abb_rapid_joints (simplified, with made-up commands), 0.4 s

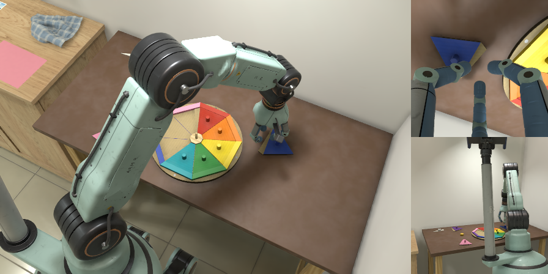R joints 27 24 96 7 51 -125, 436 -227 78, -1 1 -100, -7 100 1, 27, tips 0 -22 146, 19 10 146, -18 11 146. Torso joints 187. Base. Camera -188 -351 1025, 48 24 -84, 45 -89 0
MoveAbsJ [27.0,24.1,96.5,6.7,50.7,-125.1], v10, fine, tool0;
g_MoveTo 26.8;
Set_thumb [0.0,-21.7,146.0];
Set_index [18.9,10.4,146.4];
Set_middle [-17.9,10.8,146.0];
Set_torso [187.3];
Set_base [0.0,0.0,0.0];

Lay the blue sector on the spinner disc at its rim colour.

MoveAbsJ [28.7,30.6,88.2,6.7,51.6,-136.4], v150, fine, tool0;
g_MoveTo 27.1;
Set_thumb [0.0,-22.4,146.1];
Set_index [18.9,10.3,146.4];
Set_middle [-18.0,10.8,145.9];
Set_base [0.1,0.0,0.0];
